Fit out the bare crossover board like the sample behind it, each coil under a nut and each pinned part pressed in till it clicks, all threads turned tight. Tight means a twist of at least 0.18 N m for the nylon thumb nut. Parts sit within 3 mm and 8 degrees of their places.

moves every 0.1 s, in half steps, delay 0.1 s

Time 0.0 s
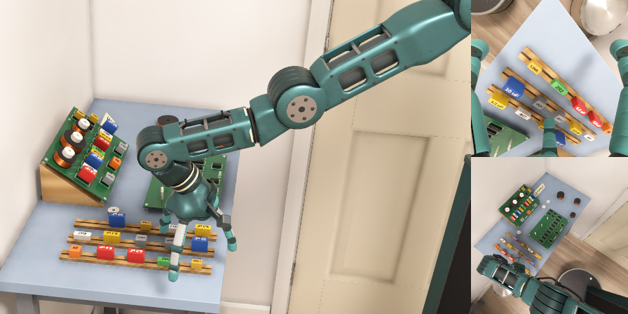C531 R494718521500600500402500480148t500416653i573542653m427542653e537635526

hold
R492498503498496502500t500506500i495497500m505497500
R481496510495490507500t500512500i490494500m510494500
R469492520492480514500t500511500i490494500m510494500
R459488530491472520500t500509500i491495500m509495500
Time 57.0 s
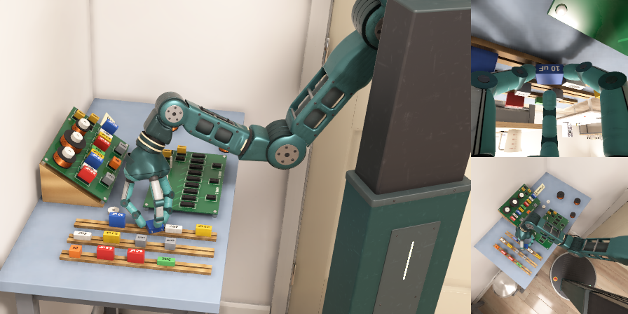C531 R474729557519588457597477494034t500473652i523513652m481511650e542695588

Rt500502500i498499499m497502501
hold
Ri497498499m497502501
Rt500503499i495497498m501500500
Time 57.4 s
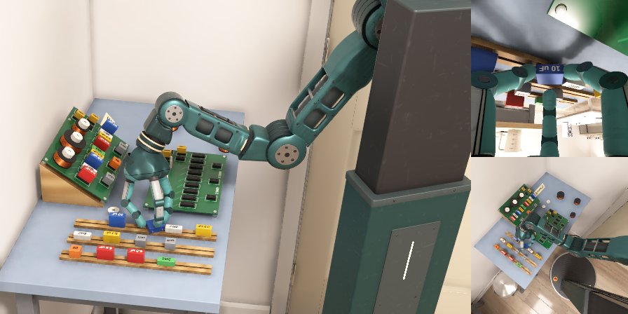C531 R474729557519588457597477494035t500473652i524514652m480511650e542695588

Rt500502499i497498499m500500501
hold
Rm499500500
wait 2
R500484502i496498499
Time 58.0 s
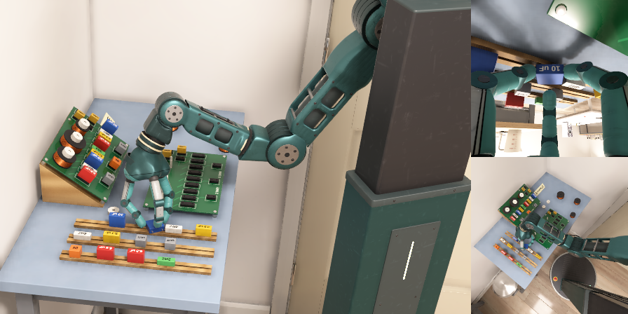C531 R474729557519588457597477494035t500473652i524514652m480512651e542695588

R500468502500502500500t500503499i495497498m501499499
R498472502507508503500t500504499i494497498m503498499
R497486505515514505500t500505499i493496498m504498499
R497496505520518507500t500506498i492496497m504498499
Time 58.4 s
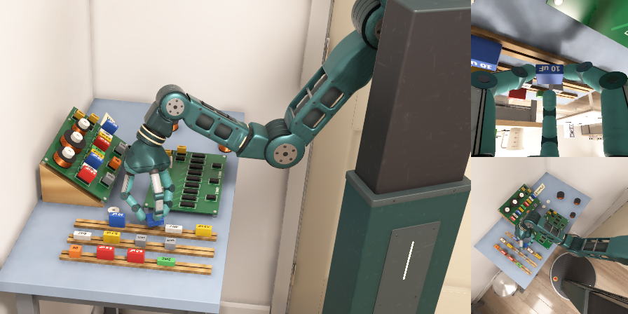C531 R473724558517589458597478491034t500473652i523514652m481511650e541694587

R497498505520520509500t500505498i493497498m501499500
R497498507521520506500t500502499i497499499m497502501
R495498507521520506500i498499499
R495500505521520504500m496502501
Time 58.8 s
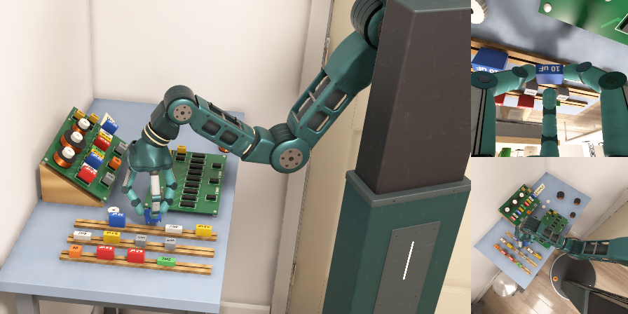C531 R472724559507595470595485474032t500473652i523513652m483510650e543695584

R497500505523520504500
R495500505523522502500t500504499i495497499m501500500
R495500505523520502500t500505499i494497499m503499500
R495500507522520500500t500506498i493496498m504498499
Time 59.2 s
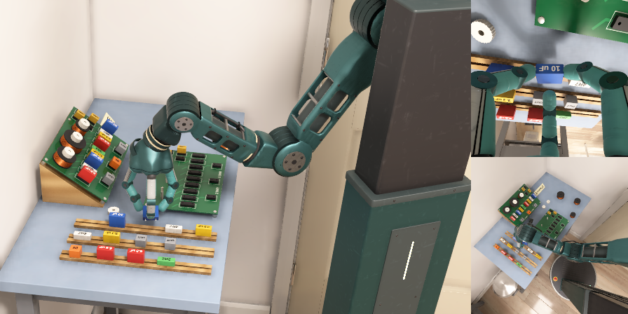C531 R471724561501599486590493458035t500473652i524514652m480512650e543694579

R495500505520520500500t500505499i494497498m502499500
R497508505516514499500t500503499i496498498m499501500
R498518502512510500500m498501501
R498524502
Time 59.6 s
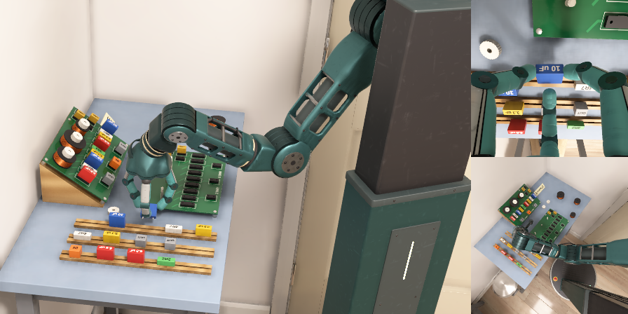C531 R470725563500600501584500445033t500473652i523514652m483510650e541693575

R498526500i496498499
R500518502
hold
R502502500
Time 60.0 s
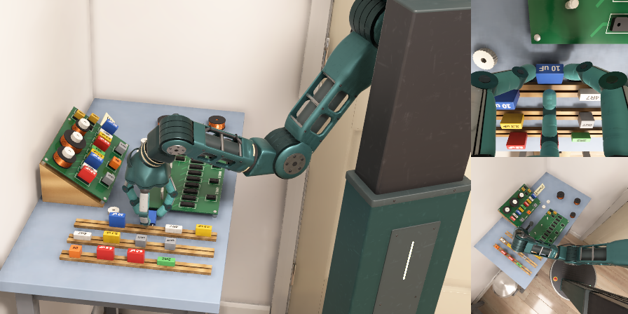C531 R470729563500600503582502443034t500473652i524514652m481511651e542693575

hold
hold
hold
R499500496i496498499m499501500
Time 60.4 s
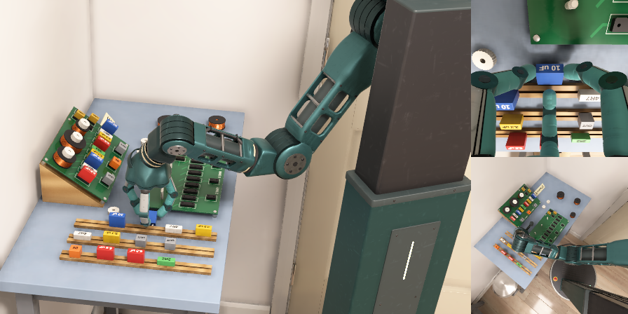C531 R470730563500600503582502443034t500473652i524514652m481511651e542693575

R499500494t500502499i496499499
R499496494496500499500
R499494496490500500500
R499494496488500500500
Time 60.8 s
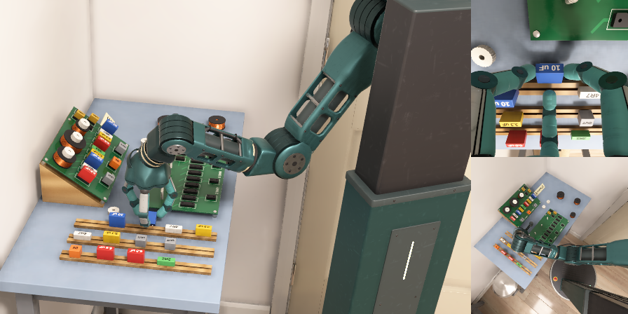C531 R470729562500600501582500443035t500473652i524514652m480511651e542693575

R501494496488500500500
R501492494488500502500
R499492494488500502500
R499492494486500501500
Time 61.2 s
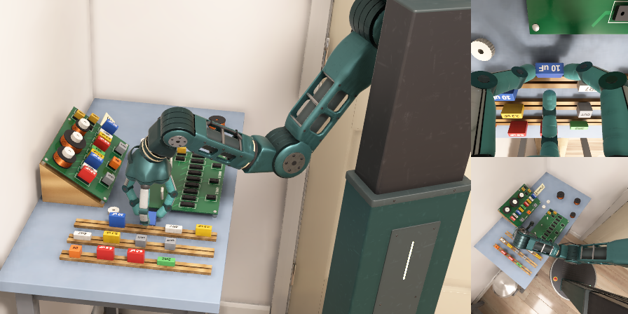C531 R470728560499600492583496444035t500473652i524514652m480511651e542693576

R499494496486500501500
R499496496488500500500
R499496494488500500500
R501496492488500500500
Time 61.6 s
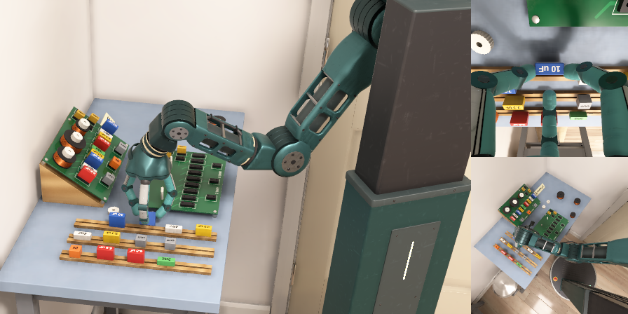C531 R470726559499598482583491444035t500473652i524514652m480511651e542694578

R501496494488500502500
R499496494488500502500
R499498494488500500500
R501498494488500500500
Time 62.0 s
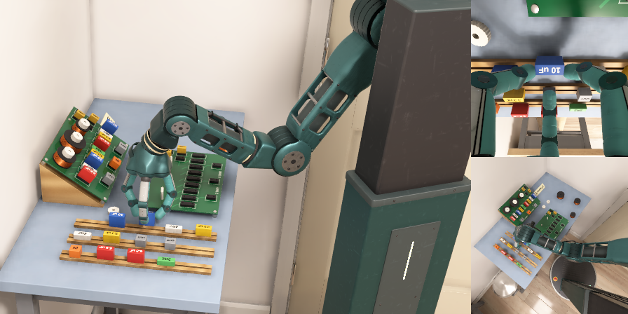C531 R469726557498596474583487445035t500473652i524514652m480511651e543694580

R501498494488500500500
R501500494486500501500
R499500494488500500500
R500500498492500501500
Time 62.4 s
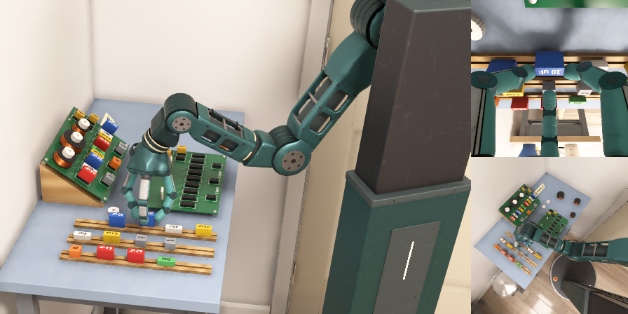C531 R469725556498593464583482447035t500473652i524514652m480511651e544695582

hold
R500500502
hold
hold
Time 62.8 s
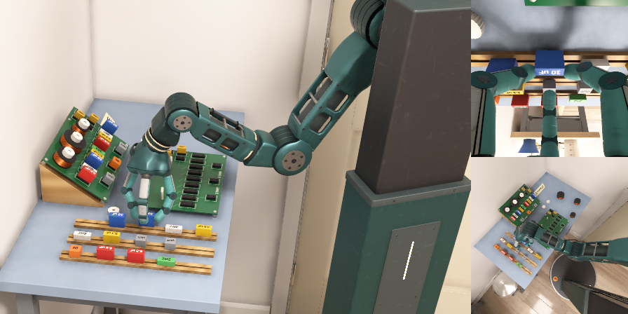C531 R469725556497593462583481447035t500473652i524514652m480511651e544695582

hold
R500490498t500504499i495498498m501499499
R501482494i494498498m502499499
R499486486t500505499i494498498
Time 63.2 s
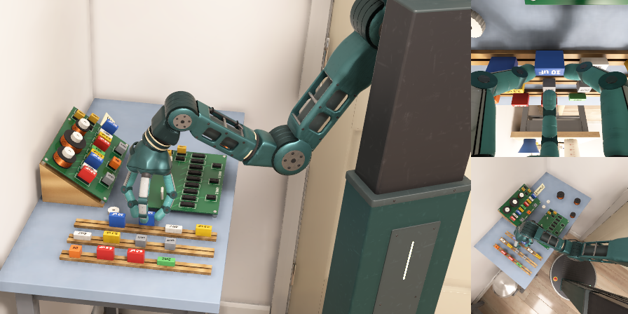C531 R469724556497593462583481447035t500473652i524514652m481511650e544695582

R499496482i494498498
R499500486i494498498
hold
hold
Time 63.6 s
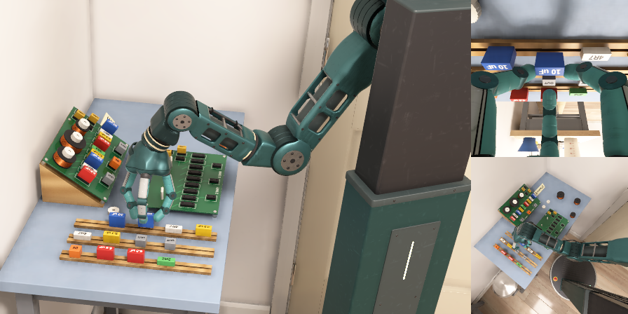C531 R469723552497593462583481447033t500473652i524514652m482511650e543695581

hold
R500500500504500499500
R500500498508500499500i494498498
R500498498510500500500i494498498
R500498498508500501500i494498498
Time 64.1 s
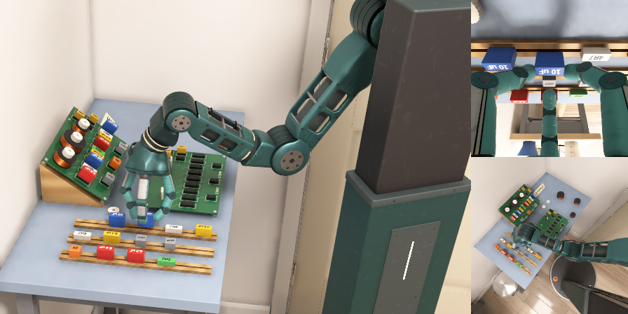C531 R469723552498594466583483447033t500473652i524514652m482511650e542694580

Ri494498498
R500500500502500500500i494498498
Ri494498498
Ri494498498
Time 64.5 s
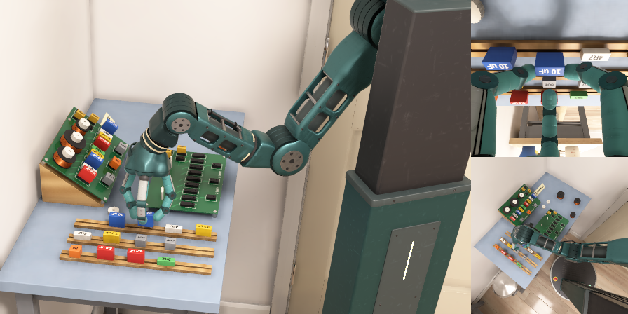C531 R469723552498595469583484446033t500473652i524514652m482511650e542694579

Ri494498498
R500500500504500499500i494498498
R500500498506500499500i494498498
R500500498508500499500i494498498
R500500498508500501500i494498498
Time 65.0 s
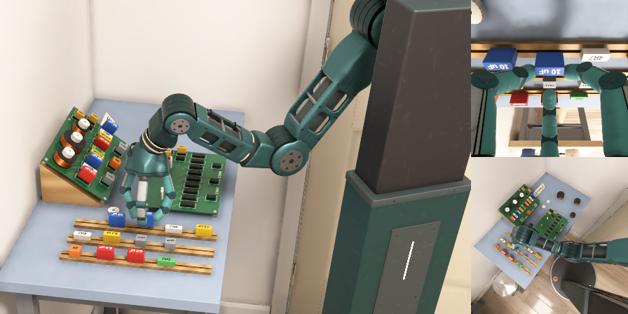C531 R469723552498596471583485446033t500473652i524514652m482511650e541693578

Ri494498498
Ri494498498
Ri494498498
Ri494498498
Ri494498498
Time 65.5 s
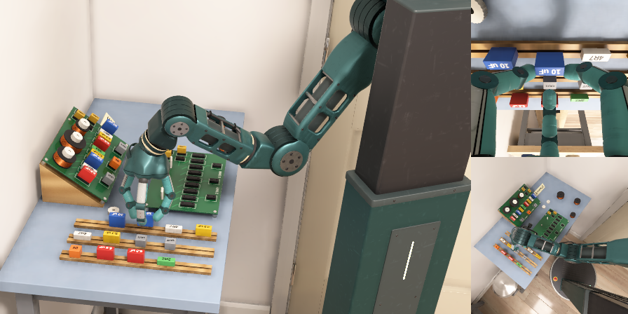C531 R469723552498597474583487445033t500473652i524514652m482511650e541693577

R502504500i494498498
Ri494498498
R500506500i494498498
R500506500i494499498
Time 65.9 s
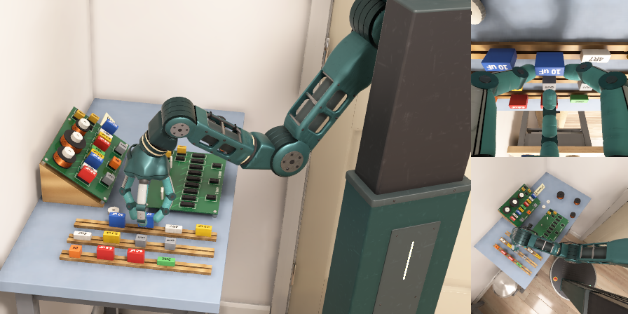C531 R469724552498597474583487445033t500473652i524514652m482511650e541693577

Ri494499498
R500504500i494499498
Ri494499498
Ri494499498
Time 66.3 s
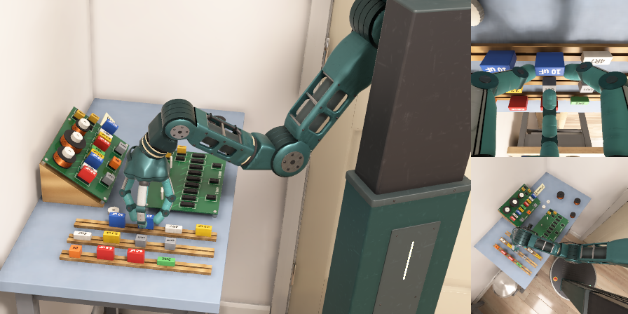C531 R469725552498597474583487445033t500473652i524514652m482511650e542693577

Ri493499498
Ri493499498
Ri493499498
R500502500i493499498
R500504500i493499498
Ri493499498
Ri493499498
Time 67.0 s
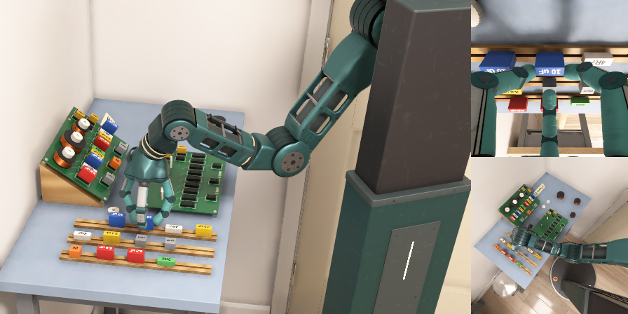C531 R469725552498597474583487445033t500473652i524514652m482511650e542693577

Ri493499498
Ri493499498
Rt500503499i495499499
Rt500501500i498500500
Rt500499500i501500500m499500500
Rt500499500m499501500
Rt500498500i502501500m498501500
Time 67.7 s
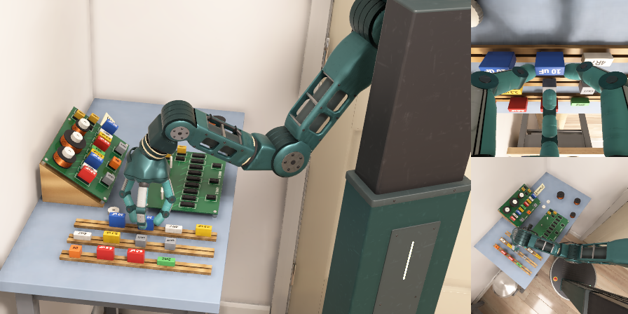C531 R469725552498597474583487445035t500473652i524514652m482511650e542693577

Rt500497500i502501500m497502500
Ri503502500
Rt500498500i501501500m496502501
Rm495503502
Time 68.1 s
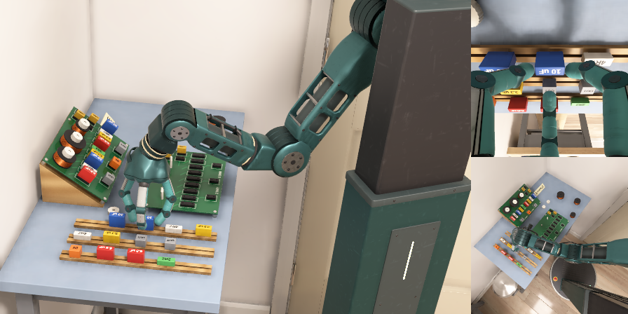C531 R469725552498597474583487445041t500469652i527516652m479512650e542693577

Rt500499500m495503502
hold
Rm498501501
Rm498501500
Rm499501500
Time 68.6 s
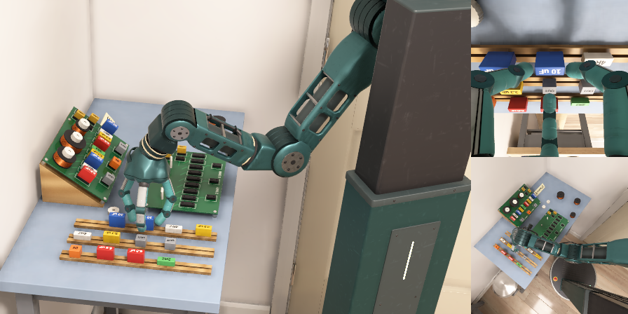C531 R469725552498597474583487445046t500468653i527516652m473516652e542693577

hold
R500498502i501500500
R500494502
R500482500
R500468498t500499500i501501500m499501500
R506458489
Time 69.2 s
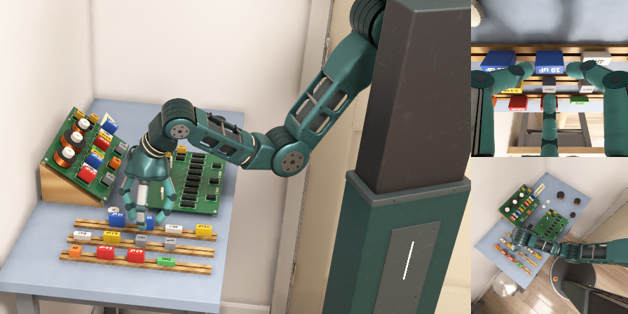C531 R469724552498597474583487445047t500468653i528516652m473516652e542693577

R514458475498500500500t500499500
R525476451494500499500
R536500428490500500500
R542512419488500500500
